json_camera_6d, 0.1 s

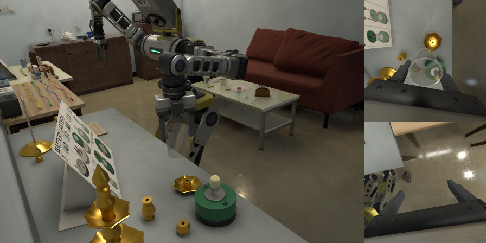R -491 -391 1786, 6 91 40, -60 -29 74, 110. L -15 36 855, 6 91 41, 98 -14 17, 70. Base. Camera 614, -6 -91 -41
{"right": {"position": [-0.491, -0.391, 1.786], "rotation": [-0.795, 0.287, -0.534, -0.604, -0.291, 0.742], "gripper": 0.110}, "left": {"position": [-0.015, 0.036, 0.855], "rotation": [-0.211, -0.392, 0.895, 0.976, -0.136, 0.171], "gripper": 0.070}, "base": [0.000, 0.000, 0.000]}

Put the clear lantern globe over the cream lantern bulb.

{"right": {"position": [-0.491, -0.391, 1.786], "rotation": [-0.795, 0.287, -0.534, -0.604, -0.292, 0.742], "gripper": 0.110}, "left": {"position": [0.032, 0.051, 0.820], "rotation": [-0.245, -0.381, 0.891, 0.968, -0.155, 0.200], "gripper": 0.067}, "base": [0.000, 0.000, 0.000]}
